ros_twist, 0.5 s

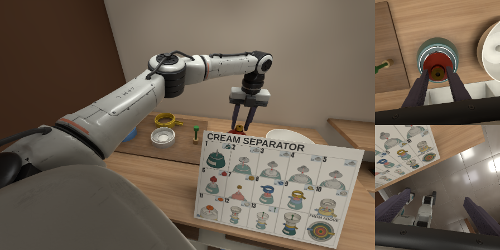R 397 -188 294, -1 0 -100, 0 -100 0, 128. L 627 218 167, 1 0 -100, 53 -85 0, 42. Base. Head 43 38. Camera 133 59 539, 57 54 -61, 69 -73 0

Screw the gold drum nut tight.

right_twist: {linear: {x: 0.000, y: 0.000, z: 0.000}, angular: {x: 0.00, y: 0.00, z: 0.00}}
right_gripper: {position: 0.128}
left_twist: {linear: {x: 0.001, y: 0.000, z: 0.000}, angular: {x: -0.02, y: 0.00, z: 2.07}}
left_gripper: {position: 0.042}
cmd_vel: {linear: {x: 0.000, y: 0.000}, angular: {z: 0.000}}
head: {pan: 0.00, tilt: 0.00}
